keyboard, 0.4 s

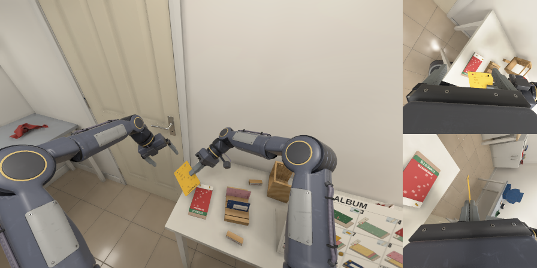R -39 558 442, -70 64 -32, -51 -76 -40, 1. L -168 532 508, 41 90 11, 87 -43 24, 108. Base. Camera 774, 0 61 79, 100 0 0

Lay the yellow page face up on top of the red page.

R> a51 w28 k10 e11 j9 x1
